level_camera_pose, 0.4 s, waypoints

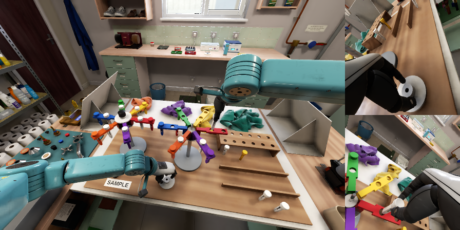R 163 310 356, -3 100 -1, 35 1 94, 8, tips 15 31 125, 15 64 126, 7 44 66. L -26 598 248, 0 100 0, -91 0 -41, 22, tips 15 -21 125, 15 -73 125, 6 -43 74. Base. Head 8 41. Camera 630, 0 65 76, 100 0 0
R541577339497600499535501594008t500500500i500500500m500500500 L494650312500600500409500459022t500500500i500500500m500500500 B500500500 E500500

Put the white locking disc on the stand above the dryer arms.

R541582339497600499535501593000t500506499i501494499 L493651312500600500409500459012t500492499i500506499m500500497
